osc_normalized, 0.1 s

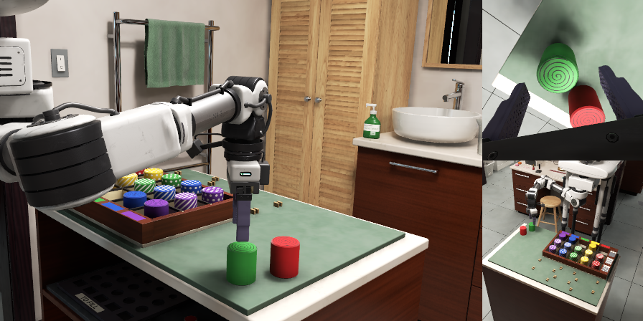R 514 -269 111, 0 1 -100, 64 76 1, 76. Base. Camera -63 -834 405, 70 69 -22, 71 -71 3

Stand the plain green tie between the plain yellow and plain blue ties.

[-0.001, -0.005, -0.004, 0.000, 0.000, 0.000, -0.38, 0.000, 0.000, 0.000]
